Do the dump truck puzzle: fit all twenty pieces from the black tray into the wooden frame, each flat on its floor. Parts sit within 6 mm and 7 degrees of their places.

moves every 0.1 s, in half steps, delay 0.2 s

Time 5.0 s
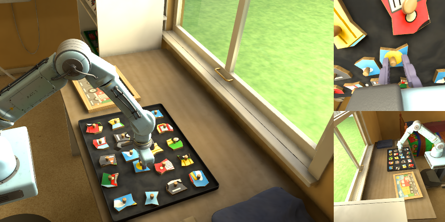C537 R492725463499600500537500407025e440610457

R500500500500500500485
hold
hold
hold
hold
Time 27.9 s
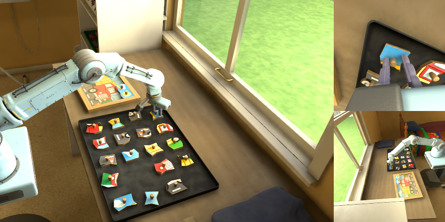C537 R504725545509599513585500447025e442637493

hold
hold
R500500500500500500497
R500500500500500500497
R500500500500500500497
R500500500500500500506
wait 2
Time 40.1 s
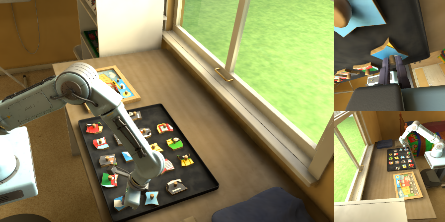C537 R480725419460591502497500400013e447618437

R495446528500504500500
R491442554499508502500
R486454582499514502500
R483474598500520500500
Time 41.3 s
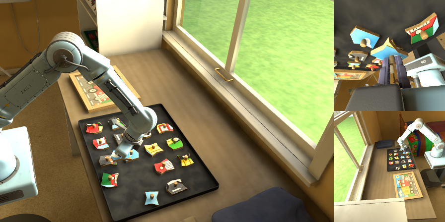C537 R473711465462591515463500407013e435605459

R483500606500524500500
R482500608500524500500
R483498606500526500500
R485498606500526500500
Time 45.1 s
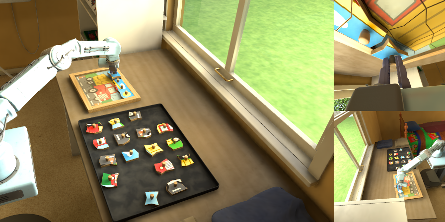C537 R447719620502592539400502499013e399655535

R502510501
R505510497
R507508498
R505506497
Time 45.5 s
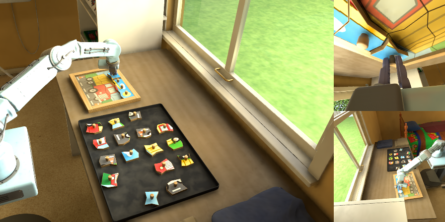C537 R447721620502592539400502499013e400656535

R503506499
hold
hold
R502502501501500498512
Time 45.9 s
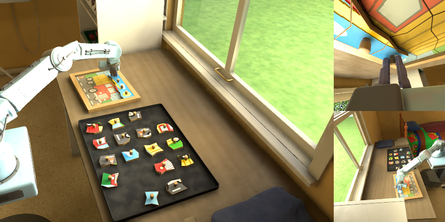C537 R447722619501592539400502499013e400657535

hold
hold
hold
R500498500
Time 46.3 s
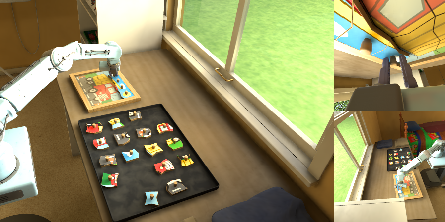C537 R448723619502592539400503499025e400657535

R502492501
R503482499
R503470499
R504462487500498500500
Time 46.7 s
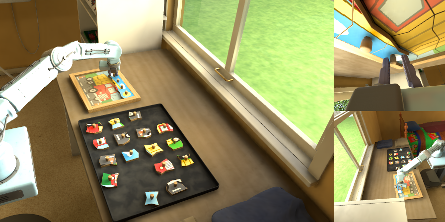C537 R448721620502592539400503499025e400656535

R511460459500492500500
R516462432502484501500
R520476412502468501500
R523490402502454501500e534428454
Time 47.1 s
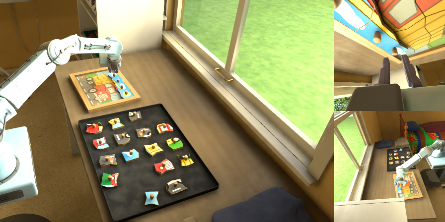C537 R450713614501592540400503495025e400647533

R524498399503448503500e546444450
R522500398503446503500e556454444
R523500396501446503500e559464441
R524500394501446503500e558472443
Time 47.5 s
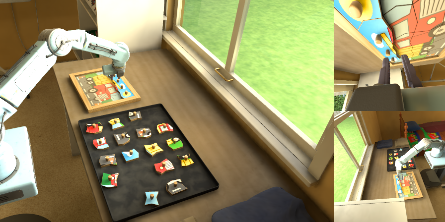C537 R454711592486591540407503462025e406630523

R525500397503446503500
R526500395501444503500
R524502392501444504500
R524502392501446504500
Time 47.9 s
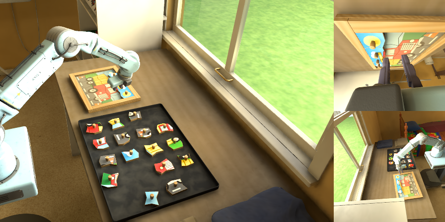C537 R460711567469590531434503425025e421623508

R527502391501446504500
R526500393501446504500
R524502392499446504500
R525502390499446504500
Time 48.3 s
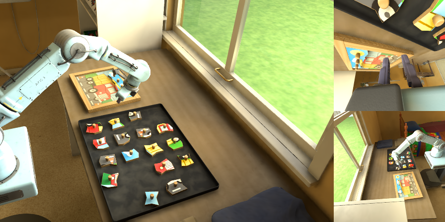C537 R464711547457588519464502407025e428621499

R525500390499446504500
R527500391499446504500
R525502390497444503500
R524502392497446503500
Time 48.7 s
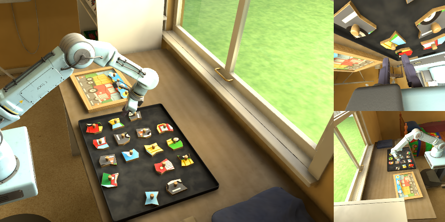C537 R469711523451587500504502400025e434621490

R526500393497446503500
R527502389497448503500
R526506393497452503500
R524512400497460501500
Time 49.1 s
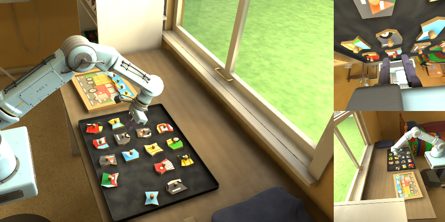C537 R475711499453586479543501410025e438619482

R520522418497476501500
R514530444498490499500
R508532469
R502526488
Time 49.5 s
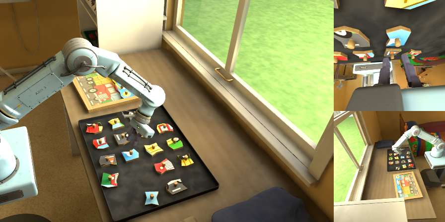C537 R479714480459585467564501423025e441618475

R501514498500500500500
hold
hold
R500504500498500499500
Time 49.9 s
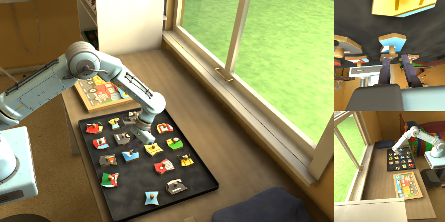C537 R480719477459585466565501424025e443620474

R499510502
R499518502
R500524500
R501520496
R503514497
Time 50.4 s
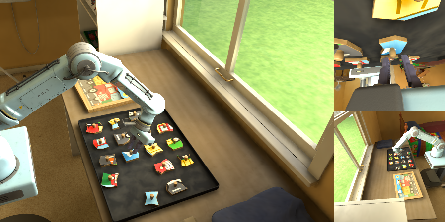C537 R479722477459585466565500424025e444623475

hold
hold
hold
hold
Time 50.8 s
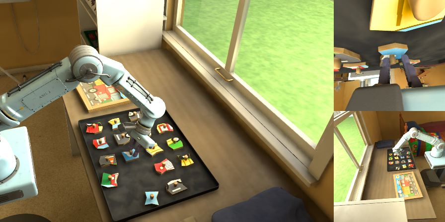C537 R480724477459585466565500424025e445624475

hold
R500500500500500500485
hold
hold
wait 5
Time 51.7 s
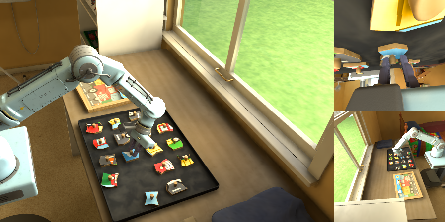C537 R480724477459585466565500424018e445624475

hold
R500500500500500500497
R500500500500500500497
R500500500501500498497
R500500500501500498497
R500500500500500500497
R500500500499500502497
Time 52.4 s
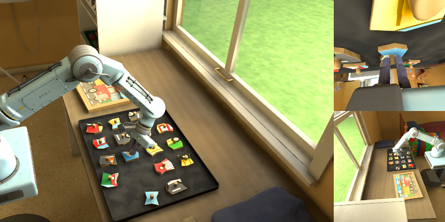C537 R480724477460585466565500424013e444624475

R500500500500500500497
R500500500500500500506
hold
hold
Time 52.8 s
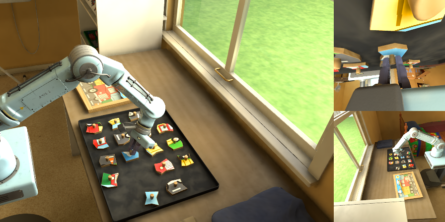C537 R480724477460585466565500424013e444624475

R500480500
R498460506500498500500
R491446529500490500500
R482442555500480500500
R474456580498460499500
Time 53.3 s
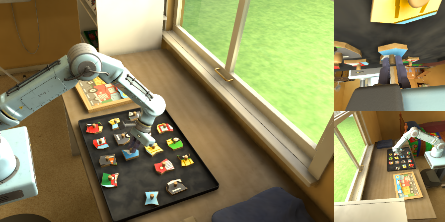C537 R480720477460585466565500424013e443621475

R472478592498442499500
R469492601500434500500
R470498600500434500500
R469500601500434500500
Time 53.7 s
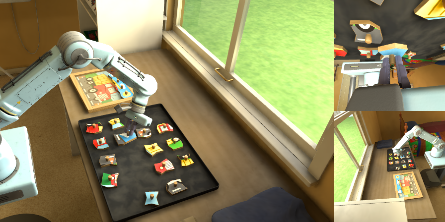C537 R475711493472585455584499446013e434616484

R471502602500432500500
R472500600500432500500
R473500603500432500500
R473500605502432501500
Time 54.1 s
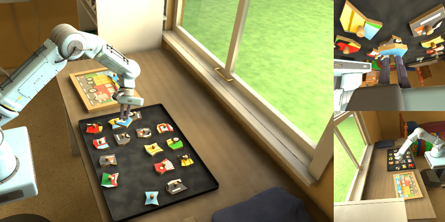C537 R468711518500585447600500500013e423616500

R474500601502434501500
R473500603501432498500
R473500605501432498500
R473500603500434500500
